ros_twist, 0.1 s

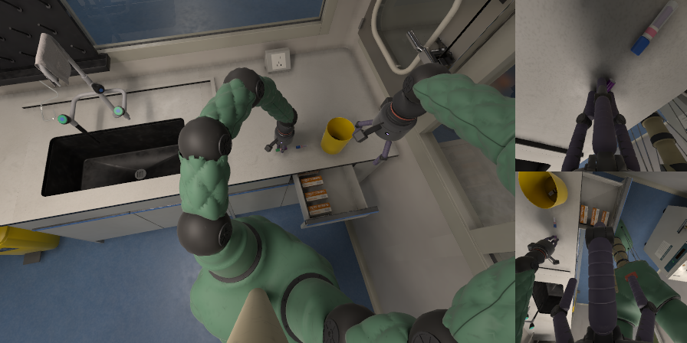R 493 -47 1226, 0 0 -100, 0 -100 0, 102. L 537 248 839, 0 0 -100, 25 -97 0, 19. Camera 25 34 1838, 32 22 -92, 56 -83 0

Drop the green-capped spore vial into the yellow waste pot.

right_twist: {linear: {x: 0.000, y: 0.000, z: 0.000}, angular: {x: 0.00, y: 0.00, z: 0.00}}
right_gripper: {position: 0.102}
left_twist: {linear: {x: 0.040, y: -0.053, z: 0.175}, angular: {x: -0.16, y: -0.16, z: 0.00}}
left_gripper: {position: 0.014}
